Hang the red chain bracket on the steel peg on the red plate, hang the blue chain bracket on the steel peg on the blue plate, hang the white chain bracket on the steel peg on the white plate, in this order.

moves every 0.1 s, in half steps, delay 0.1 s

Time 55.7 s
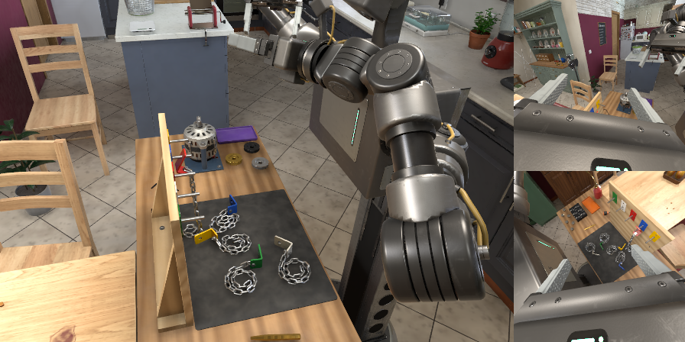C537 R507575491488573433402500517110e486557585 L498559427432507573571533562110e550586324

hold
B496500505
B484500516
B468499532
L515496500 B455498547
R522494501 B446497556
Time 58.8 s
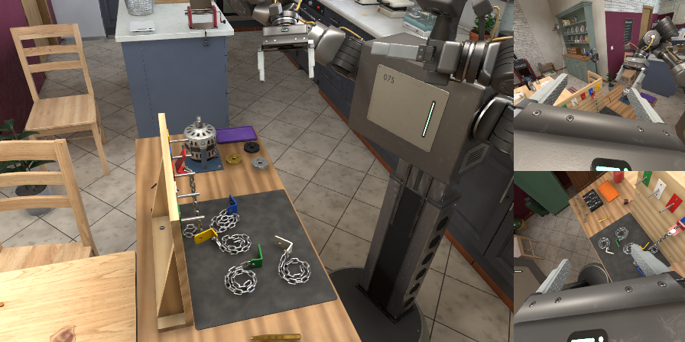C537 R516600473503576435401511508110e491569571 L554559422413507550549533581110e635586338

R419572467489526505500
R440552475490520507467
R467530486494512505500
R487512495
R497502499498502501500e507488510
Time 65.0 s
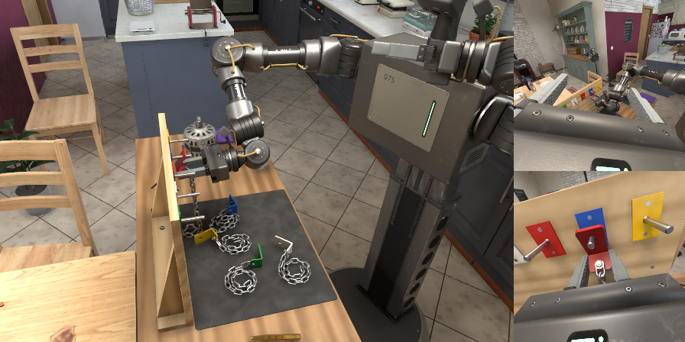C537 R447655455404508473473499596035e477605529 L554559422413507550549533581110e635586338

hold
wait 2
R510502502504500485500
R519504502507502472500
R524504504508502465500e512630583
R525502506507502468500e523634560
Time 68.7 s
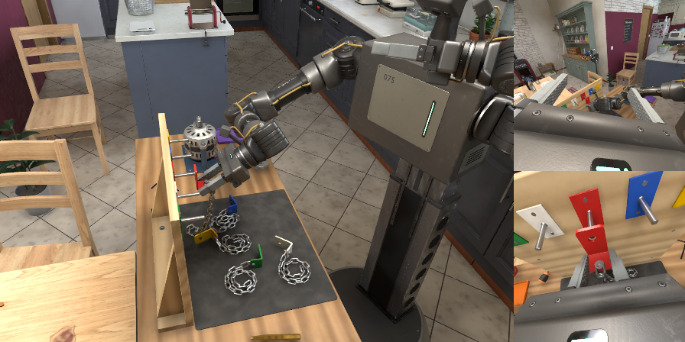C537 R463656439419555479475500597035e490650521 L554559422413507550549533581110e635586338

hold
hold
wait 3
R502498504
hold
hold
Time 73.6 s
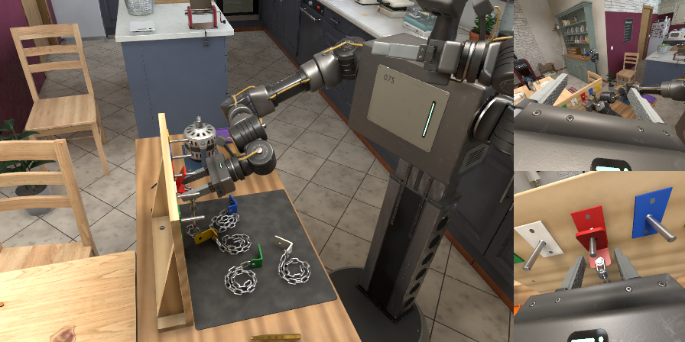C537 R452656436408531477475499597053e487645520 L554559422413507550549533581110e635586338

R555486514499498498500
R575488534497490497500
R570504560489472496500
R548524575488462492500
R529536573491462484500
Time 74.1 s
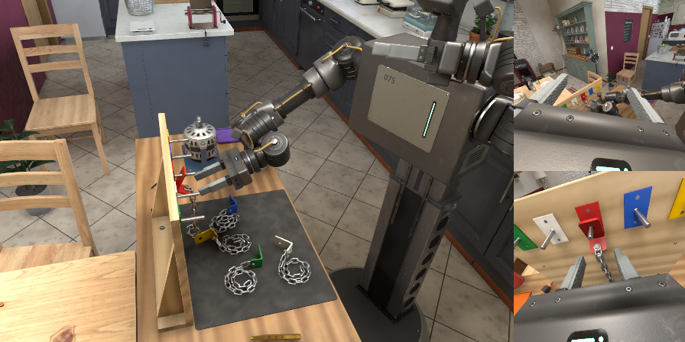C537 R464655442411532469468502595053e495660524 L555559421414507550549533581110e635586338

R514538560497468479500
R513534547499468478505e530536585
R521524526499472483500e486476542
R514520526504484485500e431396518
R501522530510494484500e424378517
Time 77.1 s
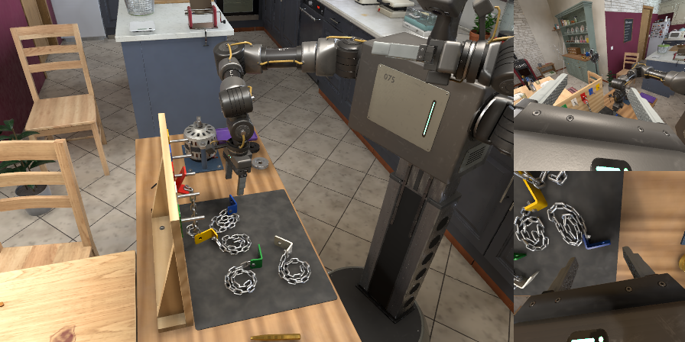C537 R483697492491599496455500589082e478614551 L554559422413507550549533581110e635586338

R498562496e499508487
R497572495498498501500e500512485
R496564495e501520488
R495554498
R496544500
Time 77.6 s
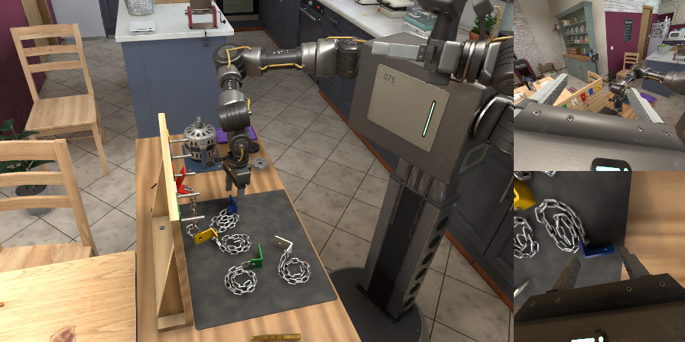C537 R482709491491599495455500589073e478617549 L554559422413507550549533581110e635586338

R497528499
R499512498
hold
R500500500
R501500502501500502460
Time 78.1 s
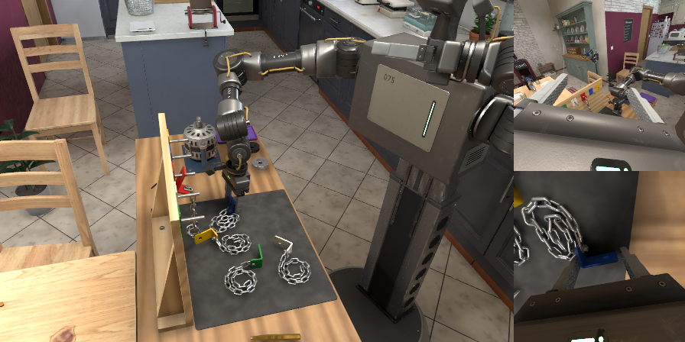C537 R482716490491599495455500589073e479621548 L554559422413507550549533581110e635586338

R501500502501500502460
R500500500500500500460
R500500500500500500460
R500500500500500500490
R500500500500500500490
R500500500500500500490
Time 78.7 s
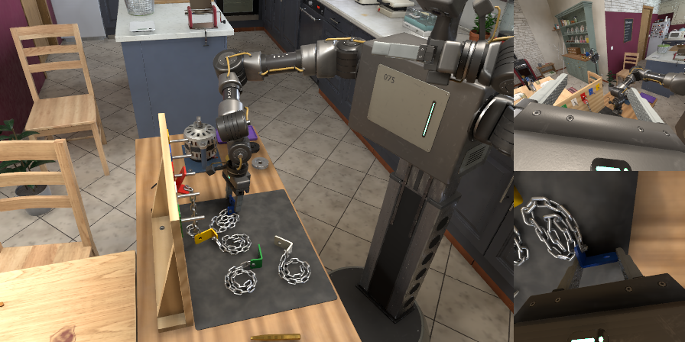C537 R482716491490599495455500589060e479621548 L554559422413507550549533581110e635586338

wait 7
R502498499
hold
hold
hold
R501470502
R501438502499502498500
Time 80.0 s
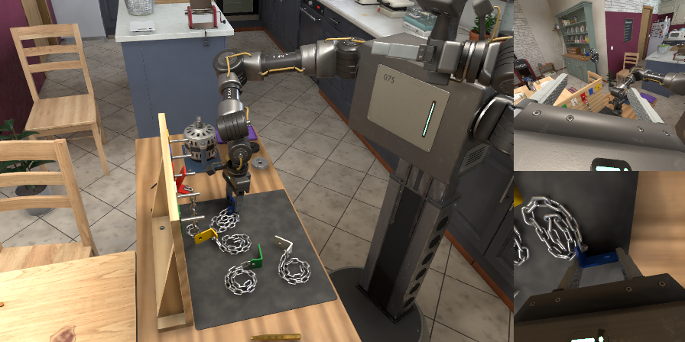C537 R482716490490599495455500589059e479621548 L554559422413507550549533581110e635586338

R497408499499512498500e494434505
R498392496498522496500e492402497
R497378495499534494500e497378495
R497368495498544492500e506370495
R497364493498552492500e514374498
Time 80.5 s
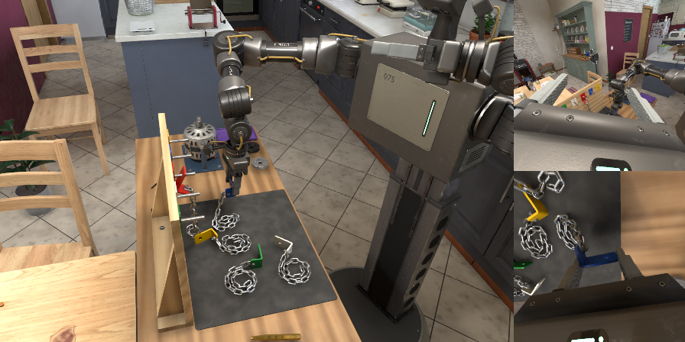C537 R481694490491600495467502594059e478603549 L554559422413507550549533581110e635586338

R497366493498556490500e522378501
R498370490498562490500e527390501
R497378488498564490500e529402502
R497392484498564490500e529418496
R496406482498564490500e526432495
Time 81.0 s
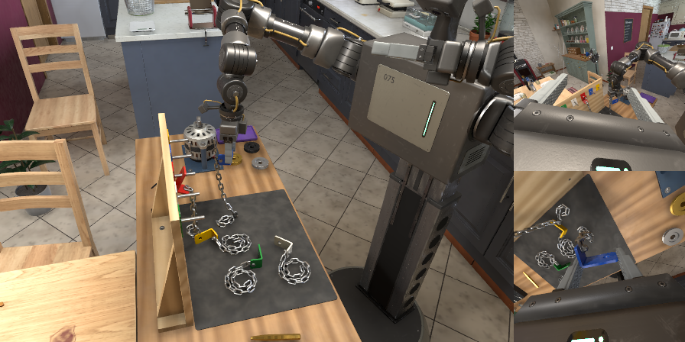C537 R481666489496600496509504599060e483575549 L554559422413507550549533581110e635586338

R495420480498566492500e527438487
R493432479500566491500e522450486
R490444478500564491500e514468483
R490454478500564491500e510480482
R487466477500564491500e512476479
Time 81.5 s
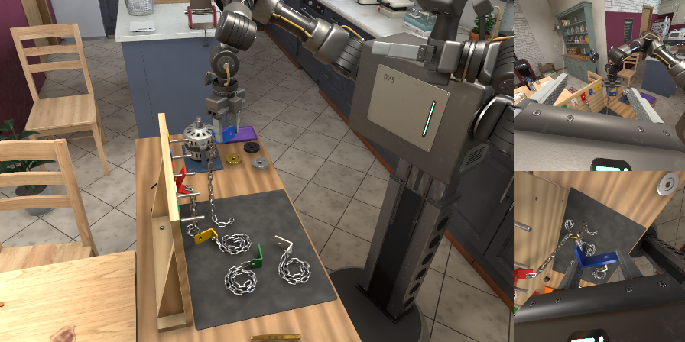C537 R479644484503600495565502576060e488562546 L554559422413507550549533581110e635586338

R485474476500564491500e511478477
R485482476500564491500e503490477
R484488474501564493500
R484494474503562492500
R481500473502562490500
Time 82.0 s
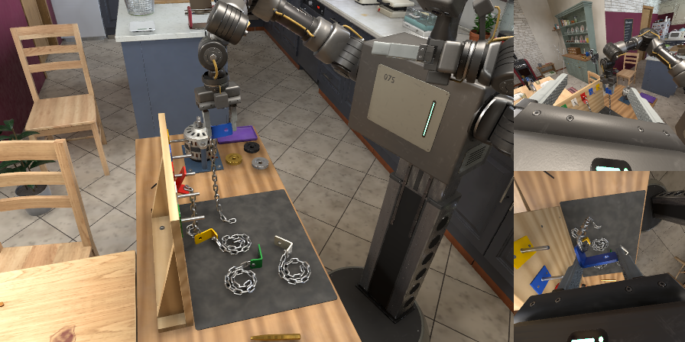C537 R475638478508599493595495531060e489559541 L554559422413507550549533581110e635586338

R479506474502564490500e493514475
R479508474502564490500e499504474
R480510476504564489500e499506474
R478512477504562489500e494516477
R479514479504564489500e488524479
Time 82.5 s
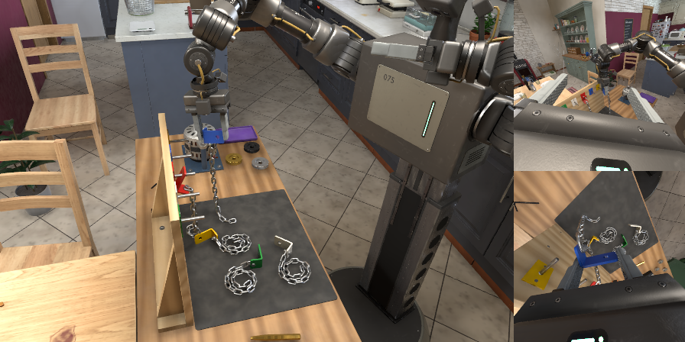C537 R470640471512599490596486477060e488561535 L554559422413507550549533581110e635586338

R479516479504564489500e488526483
R477516480504564489500e488528483
R478514481504564489500e491526484
R479512483504562489500e492524486
R482510484504562489500e492520488
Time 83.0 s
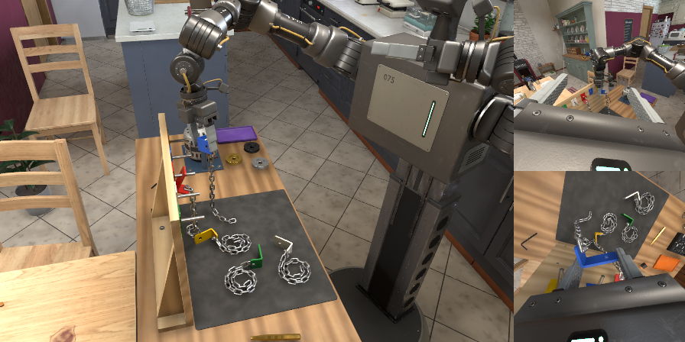C537 R465644466515598486568480430060e485568530 L554559422413507550549533581110e635586338

R481508487504564489500
R482506489504560489500
R489502494503538492500
R495500498500516496500
hold
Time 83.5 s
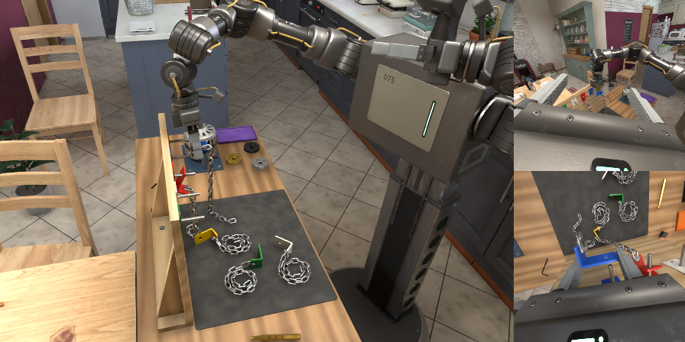C537 R460646463516597482526478406060e483573528 L554559422413507550549533581110e635586338

R503498501500500500500
R503496501
hold
hold
hold
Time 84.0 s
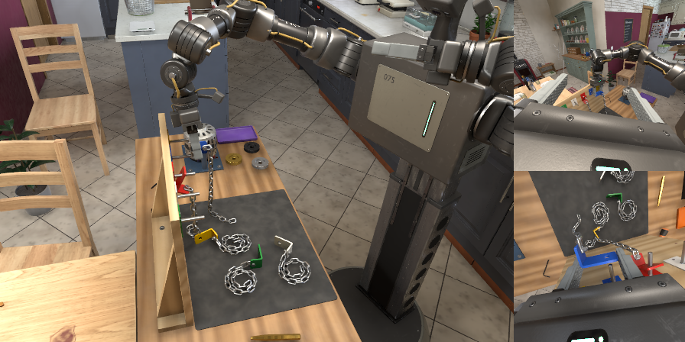C537 R460646463516597481524478406060e483573528 L554559422413507550549533581110e635586338

hold
hold
hold
hold
hold
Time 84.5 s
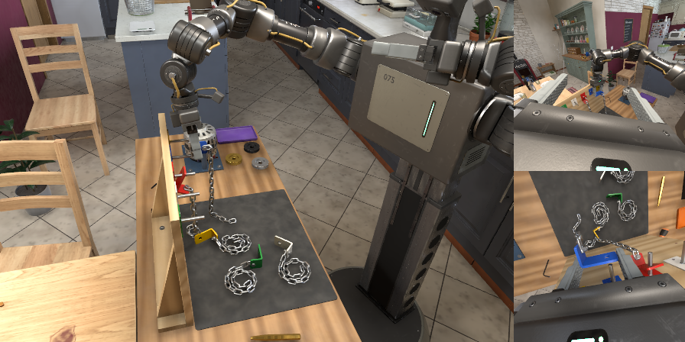C537 R460646463516597481525478406060e483573528 L554559422413507550549533581110e635586338

hold
R500498500
R497498497502500499500
R496498495
R493500494502502499500
R493500494501502497500
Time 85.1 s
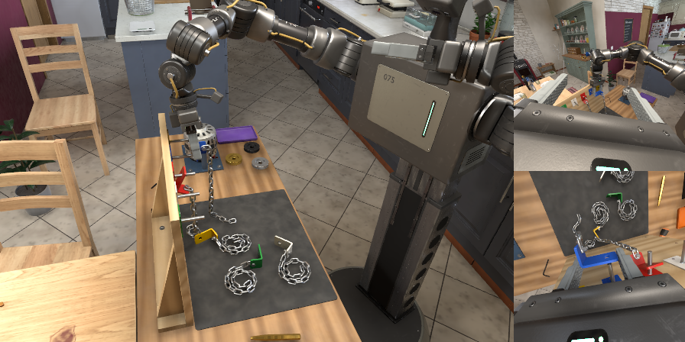C537 R460646462516597482525478406060e484573526 L554559422413507550549533581110e635586338

R491498495
R492498497502500499500
R492498497
R492498497
R492498497
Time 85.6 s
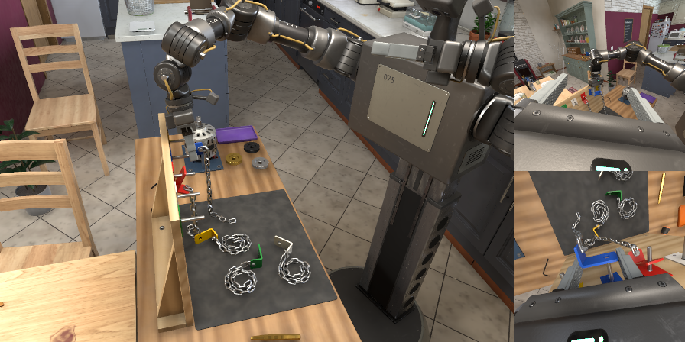C537 R457647461517597483523479405060e484573523 L554559422413507550549533581110e635586338

R492498497
hold
R498498501
hold
hold
hold
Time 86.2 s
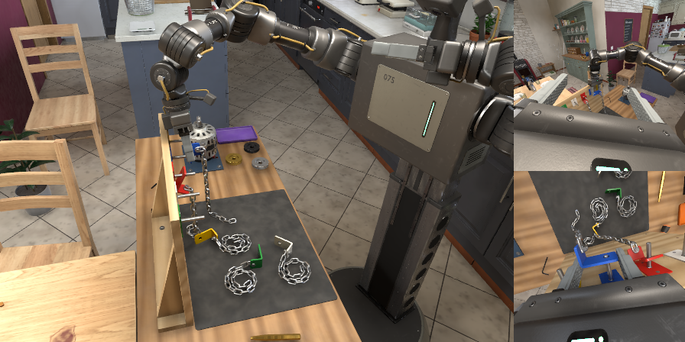C537 R456647461517597483524479405060e484573521 L554559422413507550549533581110e635586338

hold
R490500498498502510500
R480500496494506520500
R476500496492506526500
R476498496493506528500
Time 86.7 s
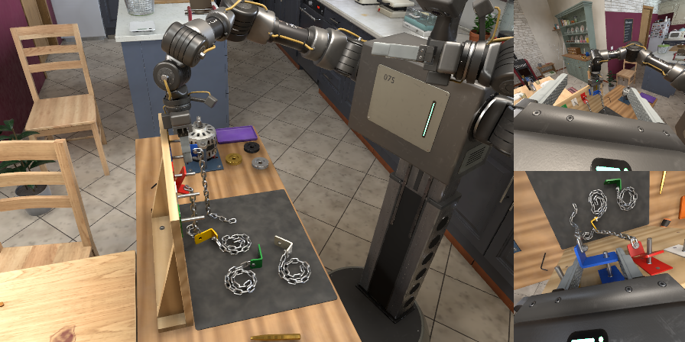C537 R453647460508598480523479405060e484574524 L554559422413507550549533581110e635586338

R478498495493506528500
R477496493492506526500
R487496495494504516500
R495498498497502508514
hold
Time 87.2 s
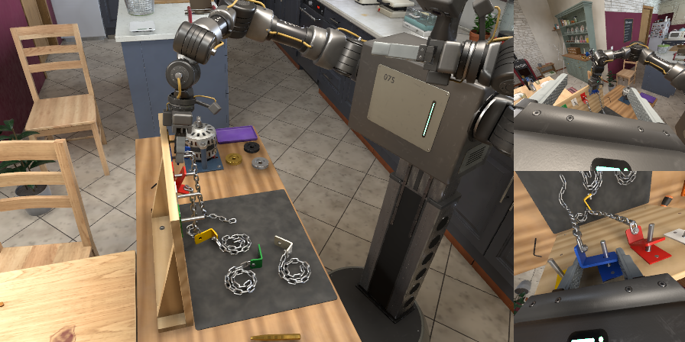C537 R448647459489596475523478405060e483574531 L554559422413507550549533581110e635586338

R500500500500500500500
hold
hold
hold
hold
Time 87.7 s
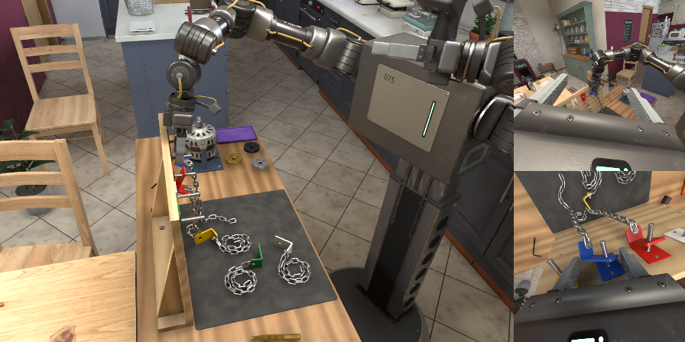C537 R448647459488596475523478405074e482574532 L554559422413507550549533581110e635586338

hold
hold
hold
hold
R503494503
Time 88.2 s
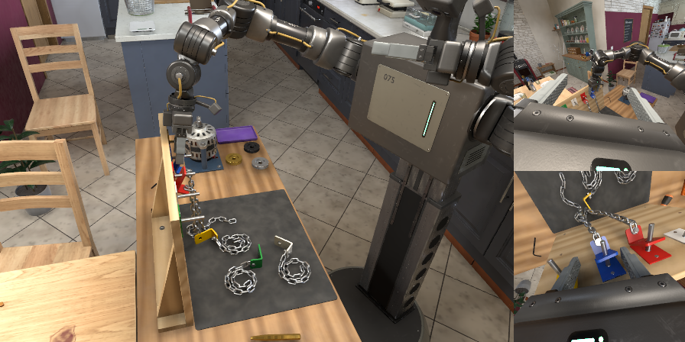C537 R448647459488596475523478405074e482574532 L554559422413507550549533581110e635586338

R517466514e509472516
R538438525500496500500
R565444521500478500500
R582476511497458499500
R580504496495440498500
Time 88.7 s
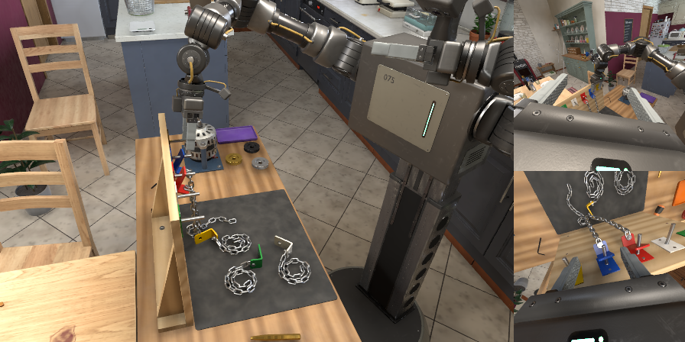C537 R457638462490596474532478408074e485568537 L555559422414507550549533581110e635586338

R567516487494434496500
R558522482494432496500
R557524480494432496500e496510500
R557524485492432497500e496508495
R558522487493432499500
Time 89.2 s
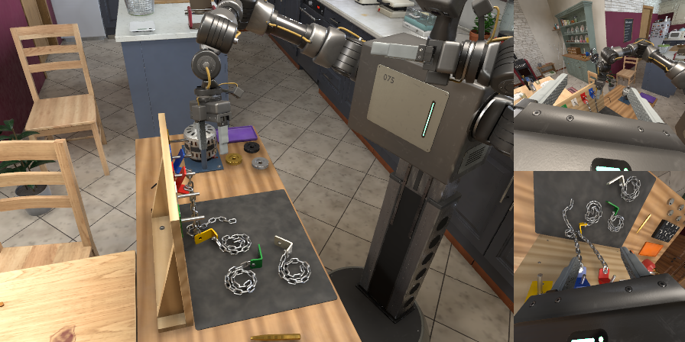C537 R473642459509594468575473439074e484571541 L554559422413507550549533581110e635586338

R556526488491432500500
R554528488490432498500
R551530487490432498500
R550528488490434498500
R550530488491432500500e501502460
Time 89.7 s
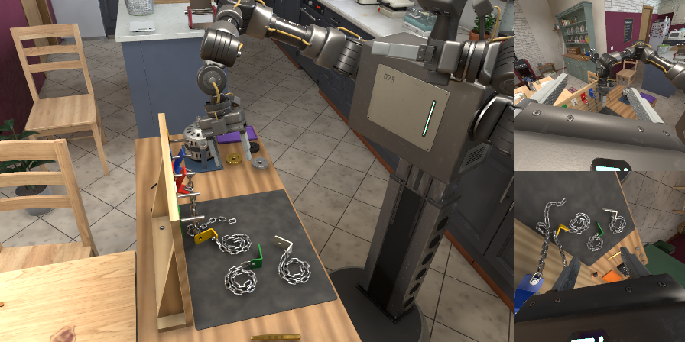C537 R486649456527592472595469493074e482574537 L554559422413507550549533581110e635586338

R548530489489432501500e504498456
R547532487489434501500
R543534489488434499508
R540534491490436498500
R536534492491438500500
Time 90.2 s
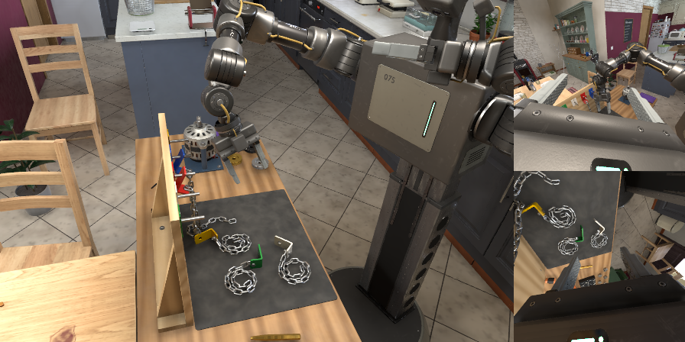C537 R498657453541590484583471548074e483575527 L554559422413507550549533581110e635586338

R535534490489438501500
R537536490489436501500
R534540489488434499500e519500432
R533542489488434499500
R530542488488434499500
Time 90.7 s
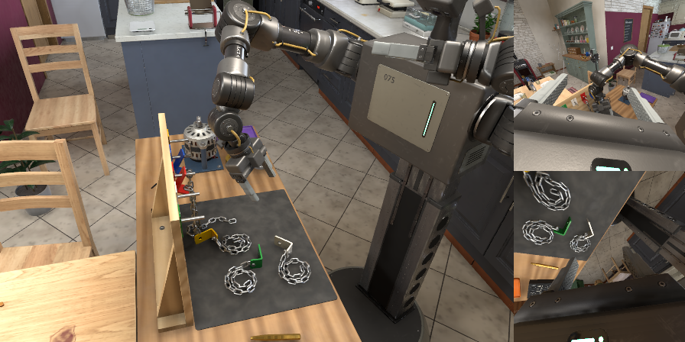C537 R507666450546589500544477587082e486576511 L554559422413507550549533581110e635586338

R528542489489434501500
R526544490488432499500e528516428
R524546489488432499500e529522429
R521548488488434499500e527530435
R518548487488434499500e530534436
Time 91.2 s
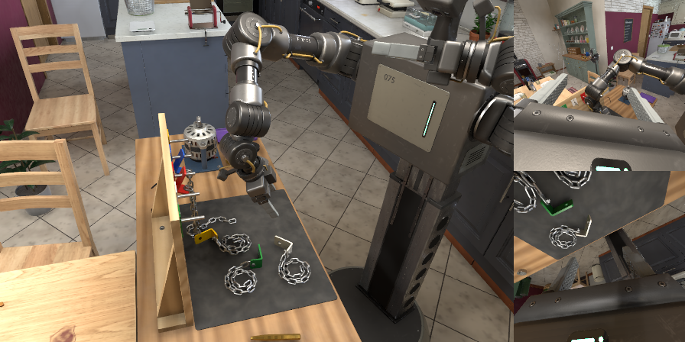C537 R513677448543589517489486598082e493579493 L554559422413507550549533581110e635586338

R516550486488434499500e532534439
R516550486488434499500e532538441
R513552485488432499500e535540442
R510550482488432499500e535546447
R508552483488432499500e530552455
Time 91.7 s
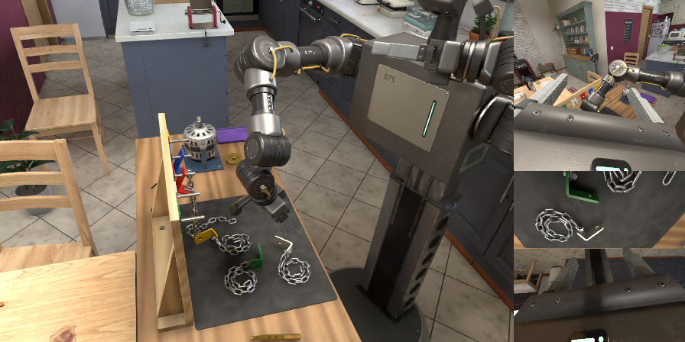C537 R517689444530590530437495578082e500588478 L554559422413507550549533581110e635586338

R508550483490438498500e530548460
R504532489494460501500e520528476
R502512495498482501500e511508486
hold
R501500502500500500500
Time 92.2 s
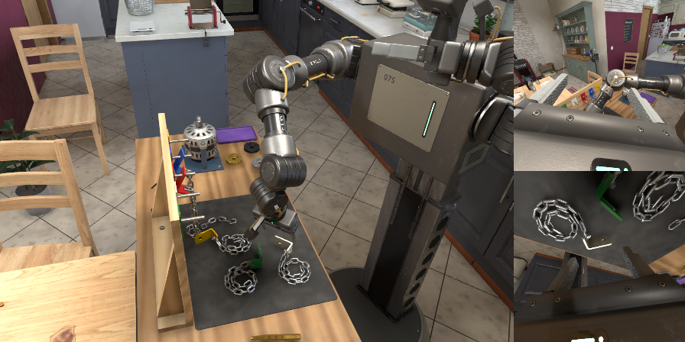C537 R518697441519592534414500550082e506597470 L554559422413507550549533581110e635586338

hold
R503516505500502500491
R507544515499504498500
R512564521e480558514
R513564523497502497500e478558519
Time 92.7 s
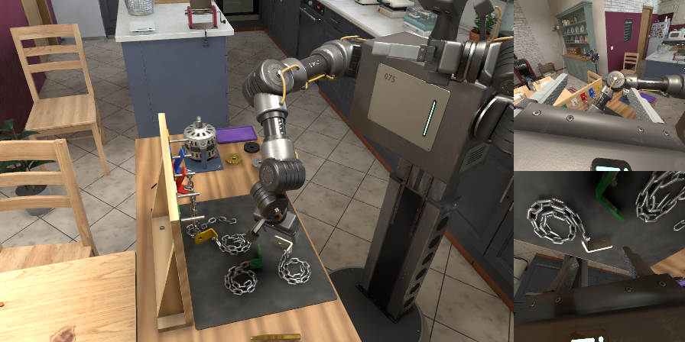C537 R519701442520592534414500551081e506599470 L555559422413507550549533581110e635585338

R511554519e483548512
R509542516e493532508
R509534511e498528505
R504518505
hold
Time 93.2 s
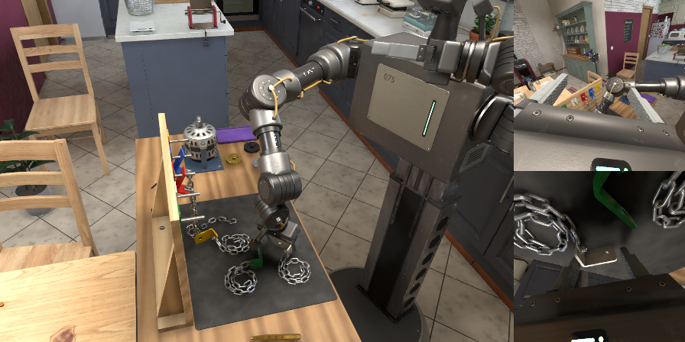C537 R521714447522592532415502552073e503610473 L554559422413507550549533581110e635586338

hold
R501500502
R501500502500500500460
R500500500500500500460
R500500500500500500460
hold
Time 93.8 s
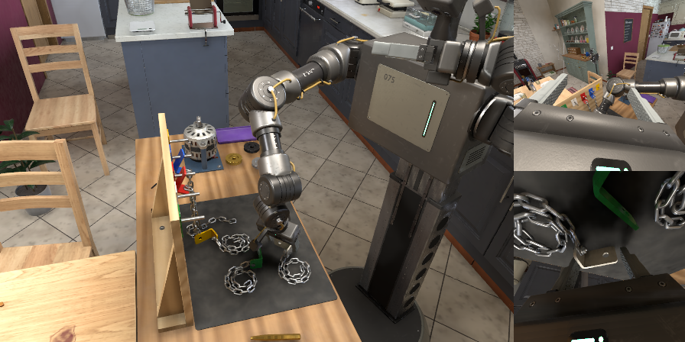C537 R521715447522592532415502552073e503611473 L554559422413507550549533581110e635586338

hold
hold
R500498500500500500460
R500498500500500500490
R500498500500500500490
R500500500500500500490
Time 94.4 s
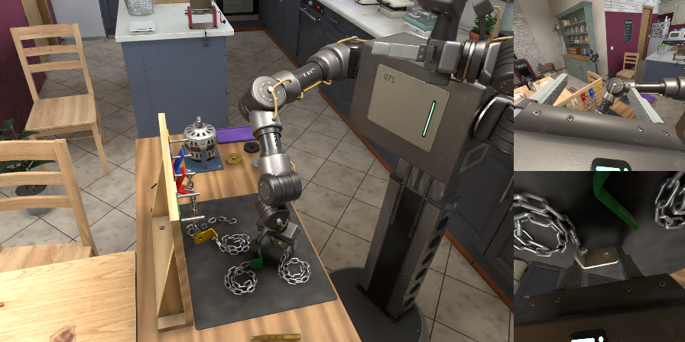C537 R521715447521592532415502552060e503611473 L554559422413507550549533581110e635586338

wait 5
R500468500
R500436500
R497402499494494501500
R497386499487486500500
R496372495479478497500
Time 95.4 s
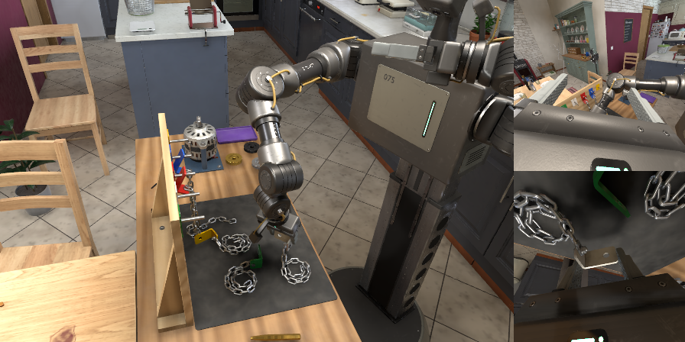C537 R521704447521593531414502551060e500603476 L554559422413507550549533581110e635586338

R495366494474474496500
R491360491470468496500e483384567
R486362489466464498500
R480362485463460501500
R475366483460456505500
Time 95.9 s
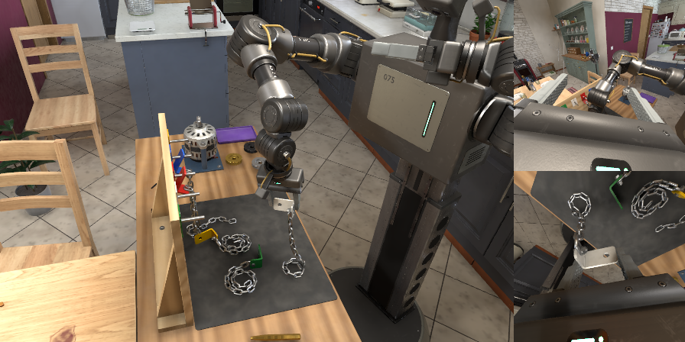C537 R519672445517598514405512528060e495576491 L554559422414507550549533581110e635586338

R468380479458452508500
R463398477457450511500
R456420476458450513500
R451438474459452517500
R448456473459452521500
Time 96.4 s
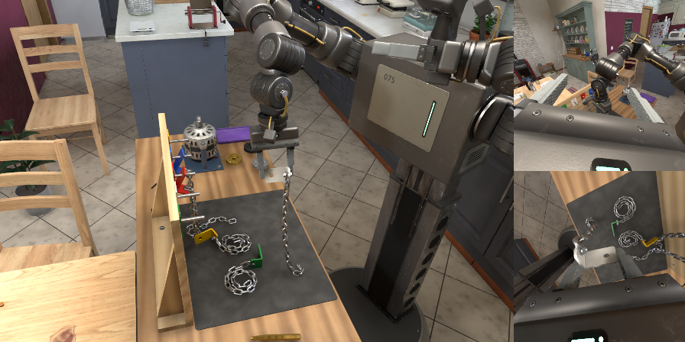C537 R511644440509598484402507484060e494560510 L554559422413507550549533581110e635586338

R444470473459452525500e483502563
R442486474461454529500
R441496472461456531500
R439506473461456535500
R439514473462458537500
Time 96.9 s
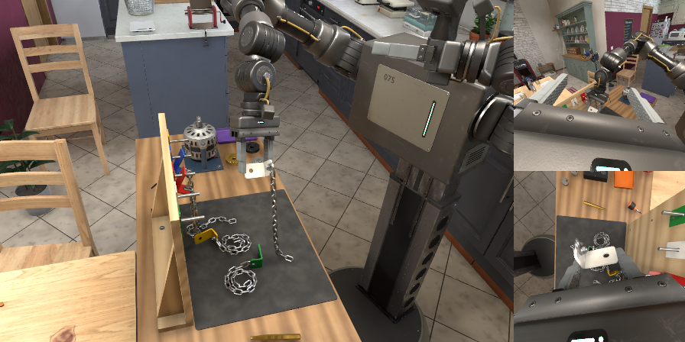C537 R497638433501589454418474449060e489561525 L554559422413507550549533581110e635586338

R439520473464460541500
R440524475465462543500
R443526476466464546500e475564536
R446526479467468548500
R449522480469470552500
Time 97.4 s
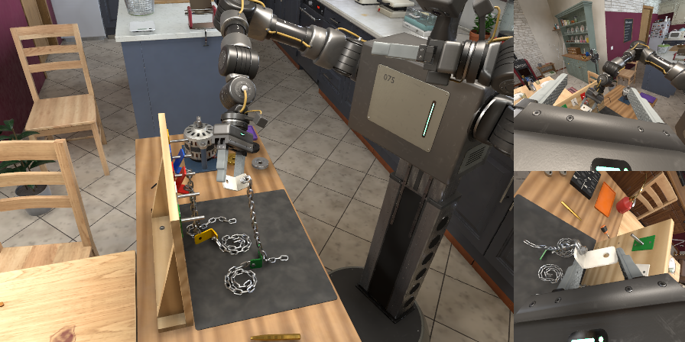C537 R483643426492570429454434440060e482575535 L554559422413507550549533581110e635586338

R455520483469474552500
R467512486475480542500
R479508492482486533500
R488500492487490524500e500498496
R493504490487490524500e510448465
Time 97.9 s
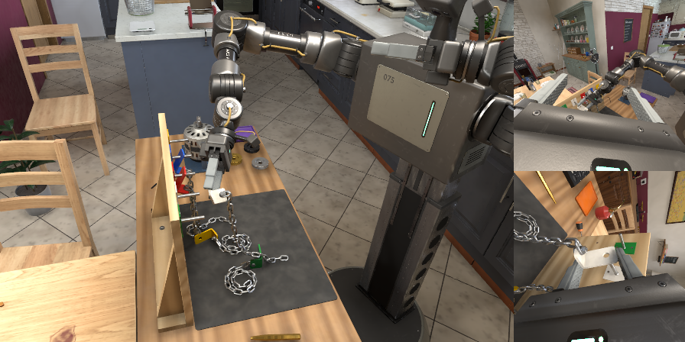C537 R472647422485548414496413452060e478590541 L554559422413507550549533581110e635586338

R492500493488492521500e520418438
R493498499e518440452
hold
R499498503500500500500
hold
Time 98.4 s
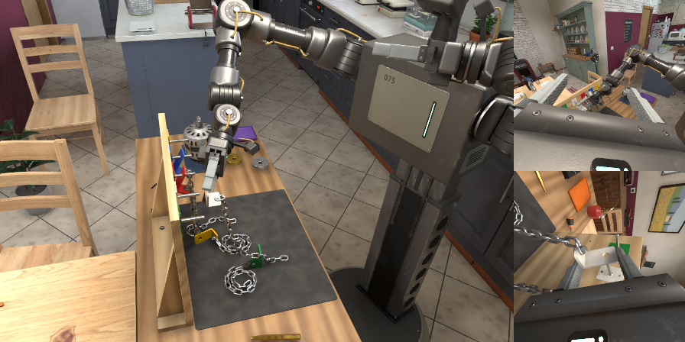C537 R471647421484540410510410458060e481579532 L555560421413507550549533581110e635586338

hold
hold
hold
hold
hold
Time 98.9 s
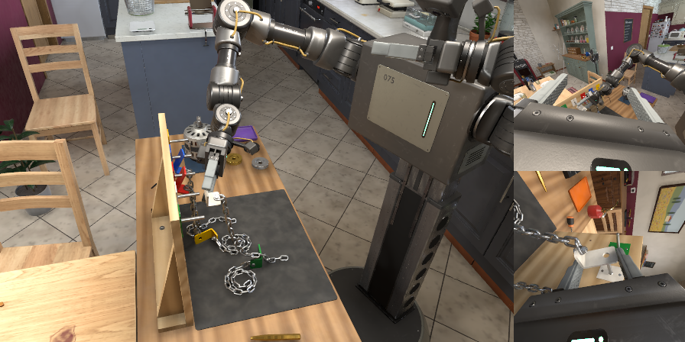C537 R470648421484540410510410458060e481579532 L554559422413507550549533581110e635586338

hold
hold
R497498499
R494498496e497508503
R491498495e495512504
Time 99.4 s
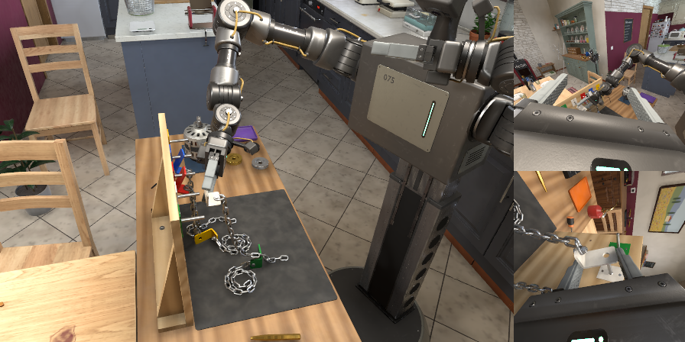C537 R470648421484540410510410458060e481579532 L554559422413507550549533581110e635586338

R489498496500502500500e496512506
R490498498e498506501
R490498498e499504498
R492498497e499502498
R492498497e499504498
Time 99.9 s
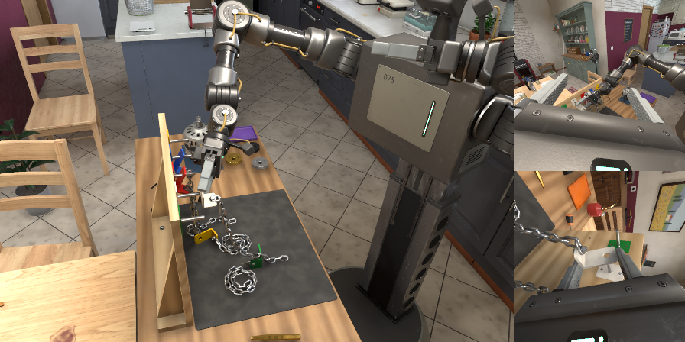C537 R468648420483540410510410458060e480581533 L554559422413507550549533581110e635586338

R490498498
R490498498
R500498500
hold
R507498501
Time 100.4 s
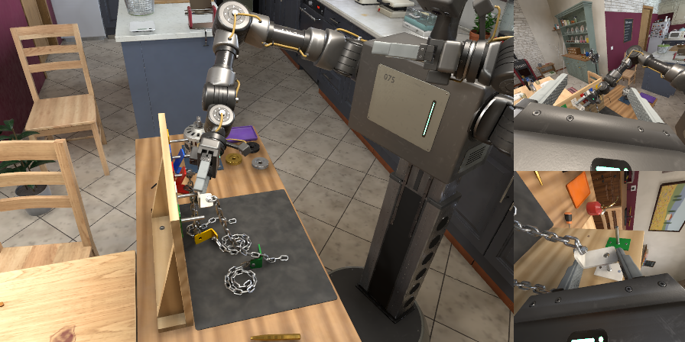C537 R466648420483540410510410458060e480581533 L554559422413507550549533581110e635586338

hold
hold
hold
hold
hold
R501500502
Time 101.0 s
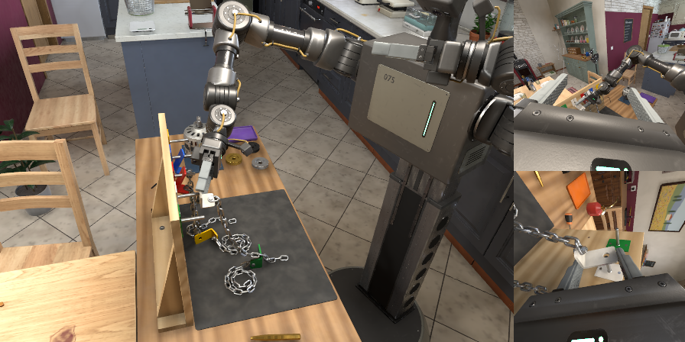C537 R467648420483540410510410458060e480581533 L554559422413507550549533581110e635586338

R502500504502500499500
R499500503
R494498501
R491498500
R491498500
hold
